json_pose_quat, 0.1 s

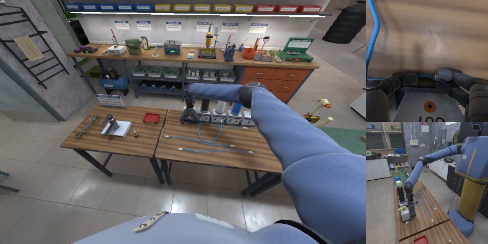R 906 -22 8, 0 0 -100, 8 100 0, 40, tips 0 -32 158, 15 30 160, -15 31 160. Base. Camera 139 1 857, 67 3 -74, 4 -100 0
{"arm": {"position": [0.906, -0.022, 0.008], "rotation": [0.000, -0.041, -0.999, 0.000], "gripper": 0.040, "thumb": [0.000, -0.032, 0.158], "index": [0.015, 0.030, 0.160], "middle": [-0.015, 0.031, 0.160]}, "base": [0.000, 0.000, 0.000]}

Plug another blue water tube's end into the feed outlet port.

{"arm": {"position": [0.888, -0.020, 0.006], "rotation": [0.000, -0.041, -0.999, -0.001], "thumb": [0.000, -0.032, 0.159], "index": [0.015, 0.031, 0.160]}}
